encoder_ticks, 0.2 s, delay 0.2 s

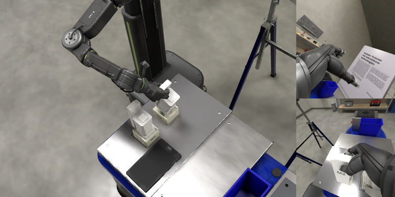R joints -21 70 20 104 102 -64 20, 415 -373 998, -21 65 -73, 96 -2 -29, 18, tips 13 23 104, 19 53 105, 5 55 105, -8 36 47, -18 35 43. L joints 34 15 -9 106 88 -43 34, 549 50 1272, -7 -99 10, -92 3 -38, 81, tips 13 10 103, 18 -89 104, 3 -89 105, -11 -90 102, -24 -88 86. Torso joints 788. Camera 1028 -901 2224, -43 31 -85, 71 69 -11
1808,2843,2271,3235,3205,1324,2280,18,13,23,104,19,53,105,5,55,105,-8,36,47,-18,35,43,2434,2217,1944,3256,3055,1556,2440,81,13,10,103,18,-89,104,3,-89,105,-11,-90,102,-24,-88,86,788

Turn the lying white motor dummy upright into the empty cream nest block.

1760,2776,2330,3262,3175,1353,2226,3,19,62,83,17,37,99,4,32,92,-8,36,46,-18,35,43,2433,2217,1945,3257,3054,1556,2440,81,13,10,103,18,-89,104,3,-89,105,-11,-90,102,-24,-88,86,788
